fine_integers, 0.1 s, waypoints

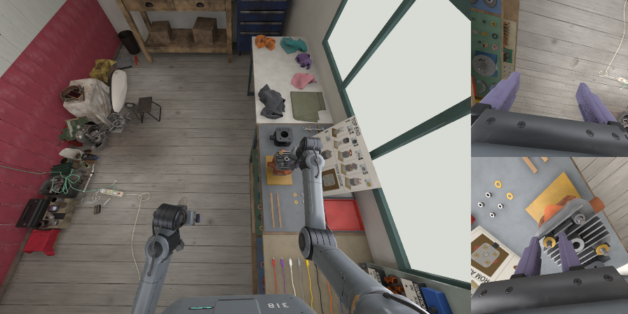R 516 -321 221, 0 0 -100, 53 85 -1, 31. L 251 200 288, 0 0 -100, 0 100 0, 94. Base. Head -2 66. Camera 219 -2 1008, 40 -1 -92, -3 -100 0
51633,-32147,22108,-8712,-30165,75,3088,25059,20027,28839,0,31415,-2,9400,0,0,0,-266,11565

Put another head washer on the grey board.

51630,-32137,22194,-8577,-30207,74,1520,25071,20027,28776,0,31415,-1,9400,-19,-26,1,-266,11565
